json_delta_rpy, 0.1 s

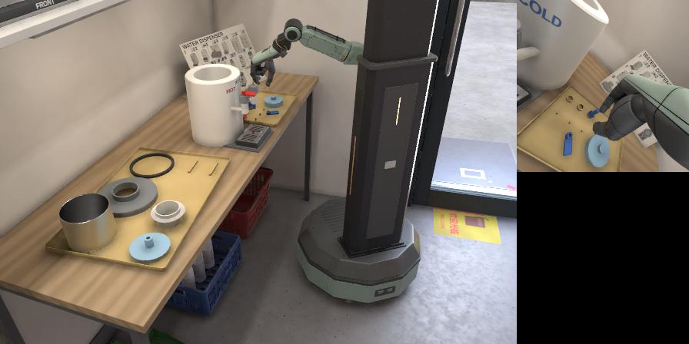R 251 394 951, 10 -2 -99, 54 84 4, 12, tips 19 34 149, 21 78 150, 8 52 90, -13 49 79. Base. Camera -1500 841 1683, 81 -19 -55, -25 -97 -4

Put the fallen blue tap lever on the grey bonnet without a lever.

{"arm": {"position": {"x": -0.8, "y": 0.2, "z": -4.4}, "rotation": {"roll": -0.3, "pitch": -0.5, "yaw": 6.3}}}
